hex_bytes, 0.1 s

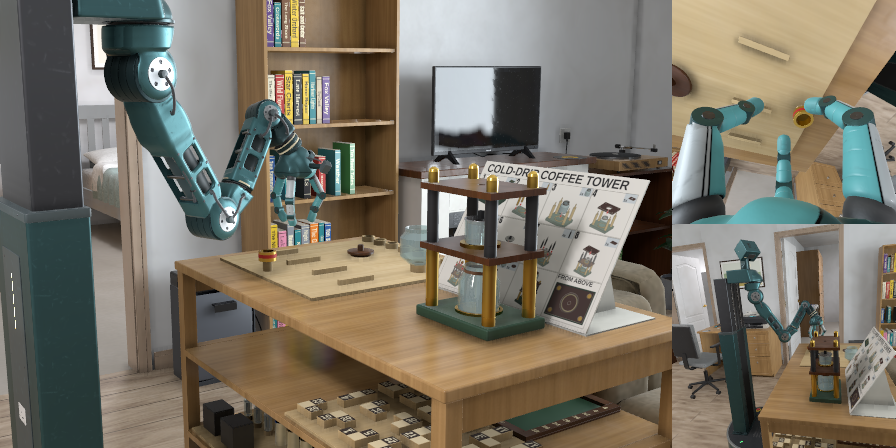R -94 318 1871, 0 100 0, -93 0 -36, 56, tips 0 -36 153, 31 18 152, -31 18 152. Base. Camera 1273, 0 18 98, 100 1 0

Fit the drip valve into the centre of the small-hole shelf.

7A58AA87A7FB80675A9F4800800800800800800800800800800800800
